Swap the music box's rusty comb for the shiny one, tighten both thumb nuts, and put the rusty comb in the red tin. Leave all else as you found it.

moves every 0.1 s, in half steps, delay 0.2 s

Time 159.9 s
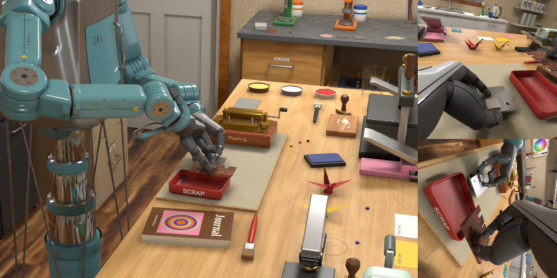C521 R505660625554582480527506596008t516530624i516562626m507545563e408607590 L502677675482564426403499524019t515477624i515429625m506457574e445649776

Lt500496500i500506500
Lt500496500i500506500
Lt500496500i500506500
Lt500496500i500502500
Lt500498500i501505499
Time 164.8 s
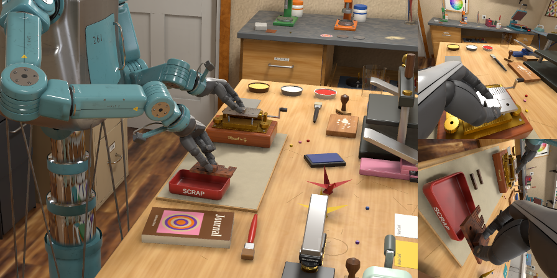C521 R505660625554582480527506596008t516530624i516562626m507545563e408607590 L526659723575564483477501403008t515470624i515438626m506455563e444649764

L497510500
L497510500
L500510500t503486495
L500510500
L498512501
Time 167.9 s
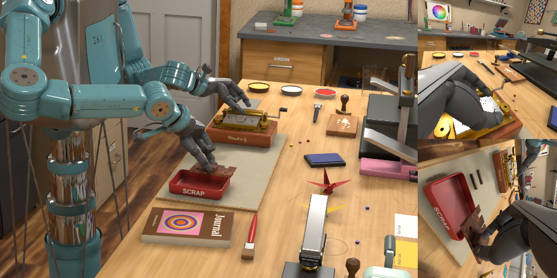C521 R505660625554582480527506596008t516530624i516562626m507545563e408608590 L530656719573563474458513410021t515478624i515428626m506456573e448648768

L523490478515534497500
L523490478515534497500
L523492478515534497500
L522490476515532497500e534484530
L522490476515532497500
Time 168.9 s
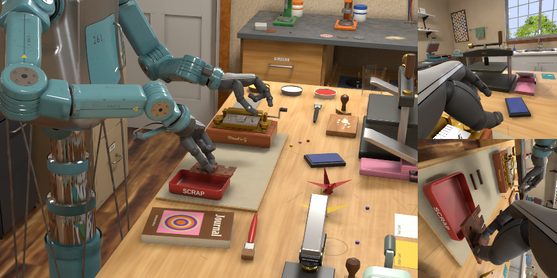C521 R505660625554582480527506596008t516530624i516562626m507545563e408607590 L541652705554570454417537459021t515478624i515428626m506456574e464641783

L518494484515534497500
L518494487515534497500e540466531
L516494488515532497500
L514496492516532498500
L512498493516534498500
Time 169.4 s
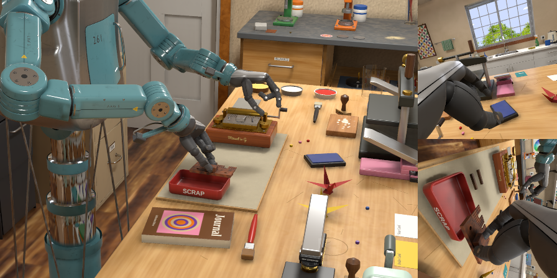C521 R505660625554582480527506596008t516530624i516562626m507545563e408608590 L546650701541576449410544492021t515478624i515428626m506456574e474633790

L512498496515534497500
L510498497515534497500
L509498499516534498500
L507498500516534498500
L507500502515534497500
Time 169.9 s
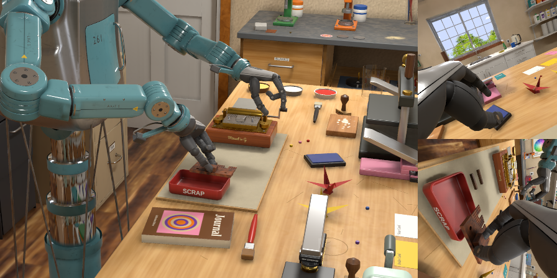C521 R505660625554582480527506596008t516530624i516562626m507545563e408608590 L548650699527582450415545527021t515478624i515428626m506456574e483622796

L504502505515534497500
Rt502515495 L503502508516534498500
L501504509516532498500e539416506
L500504510514532499500e539408499
L498506511514534499500
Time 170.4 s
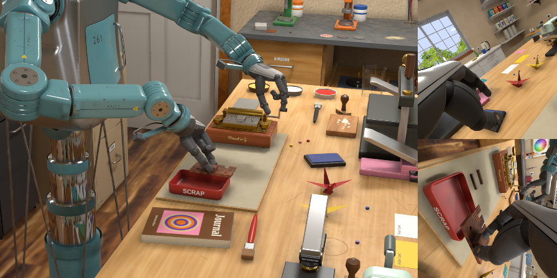C521 R505660625554582480527506596008t517531624i516562626m507545563e408607590 L549651701516589456430541558021t515478624i515428626m506456574e492604799

L495506511514532499500
L495506511513526498500
L499506516513522498500
L501506522513526498500e515404425
L499506526515530497500e504438445
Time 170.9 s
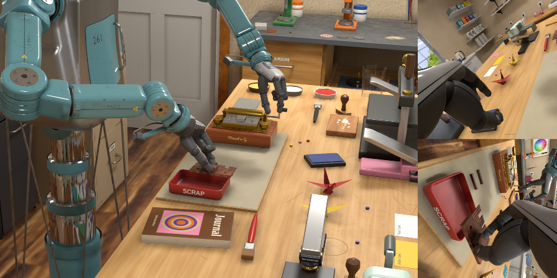C521 R505660625554582480527506596008t517531624i516562626m507545563e408608590 L548653704507593464449534579021t515478624i515428626m506456574e501576789

L490510524518534497500e504478468
L489512523519534499500e501496484
L491512521517534500500e502506486
L493512520516534498500e503508483
L491512521518532497500e503510488
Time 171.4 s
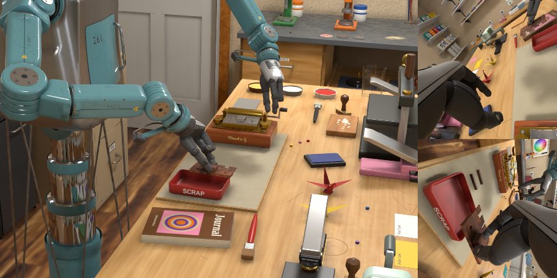C521 R505660625554582480527506596008t517531624i516562626m507545563e408607590 L547654711501597477477523595021t515478624i515428626m506456574e502568781

L491510521518532497500e503510488
L494510522515534497500
L493510520515534497500
L493508518515530497500e503510480
L495506516513526498500e500512490
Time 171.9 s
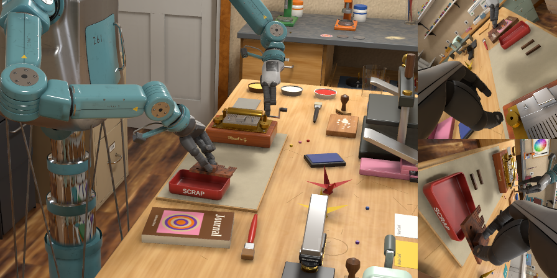C521 R505660625554582480527506596008t517531624i516562626m507545563e408608590 L545658717499600491508509599021t515478624i515428626m506456574e502571776

L494506512509520499500e500510493
L496504508507512500500e499506496
L500502503504506499500
hold
L500500500
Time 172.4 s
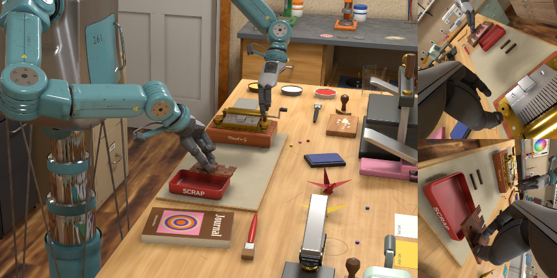C521 R505660625554582480527506596008t517531624i516562626m507545563e408608590 L544659720500600500524500597021t515478624i515428626m506456574e502573775

hold
L500502500
L500514500
L500526500e501530504
L500532500e500540507
L501534502e500540503
L500530500e499534498
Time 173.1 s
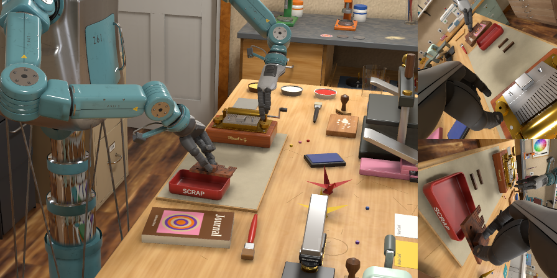C521 R505660625554582480527505596008t517531624i516562626m507545563e408607590 L544663720500600500524500597021t515478624i515428626m506456574e502578775

L499524498
L500514500
hold
hold
Rt500514496 Lt500498501i500503500
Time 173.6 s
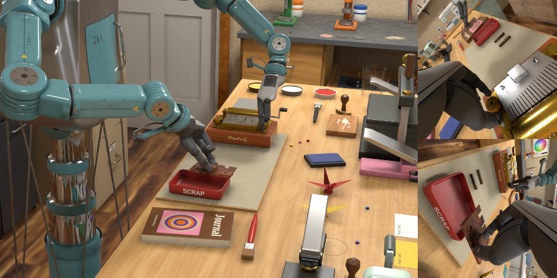C521 R505660625554582480527506596008t517531624i516562626m507545563e408607590 L544669720500600500524500597021t515478624i515428626m506456574e502584775

Lt500496501i500506500
Lt500495500
Lt500494500i500506500
Lt500494500i500506500
Lt500495500i500506500
Lt500497499i500504499
